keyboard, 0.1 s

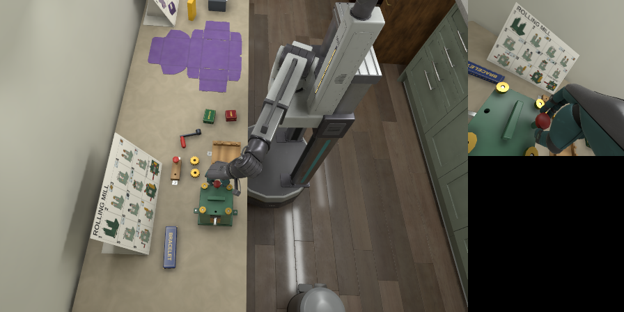R 7 1165 492, 2 100 -1, -95 2 31, 27, tips 14 25 122, 24 68 123, 6 67 123, -8 29 70, -17 30 59. Base. Camera 1370, 6 88 47, 100 -6 0

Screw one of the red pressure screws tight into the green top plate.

> f1 s1 q12 z6 thumb -1 -1 0 middle 0 1 0
